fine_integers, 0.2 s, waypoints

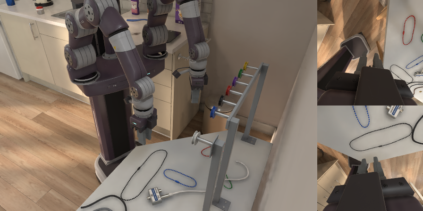R 443 -135 923, 0 -1 -100, 30 -95 1, 22. L 387 165 950, 0 0 -100, 81 -59 0, 22. Base. Camera 1010 -477 1567, -65 47 -60, 59 81 -1
44263,-13509,92336,30979,4759,-18,2199,38681,16462,94970,-27985,-14196,24,2160,0,0,0

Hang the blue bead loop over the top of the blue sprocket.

44261,-13464,92349,30978,4759,-17,2199,38681,16505,94981,-27997,-14209,24,2160,2797,-3112,735
